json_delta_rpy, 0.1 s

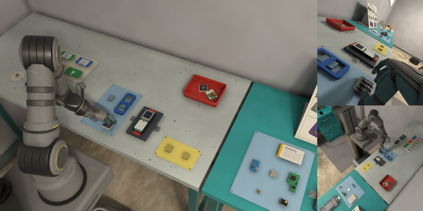R 368 77 33, 32 -1 -95, 0 -100 1, 31, tips 13 10 91, 13 69 91, 5 36 62. Base. Camera -122 -498 962, 53 36 -77, 49 -87 -7

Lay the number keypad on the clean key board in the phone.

{"arm": {"position": {"x": 0.1, "y": 0.1, "z": -4.9}}}
